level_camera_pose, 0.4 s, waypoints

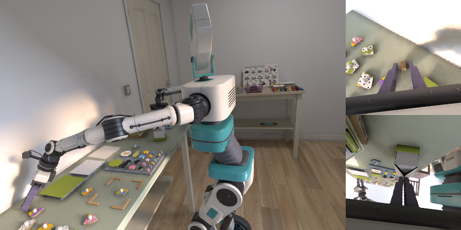R -149 407 1239, -7 57 -82, 100 0 -9, 5. L -670 504 653, -57 78 -26, -42 0 91, 32. Base. Camera 1377, -4 29 96, 99 12 0
R463602560493557418600500491005 L333626413443578474458500591032 B500500500

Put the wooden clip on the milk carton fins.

R463602560493557418600500491007 L333626413443578473458500591010
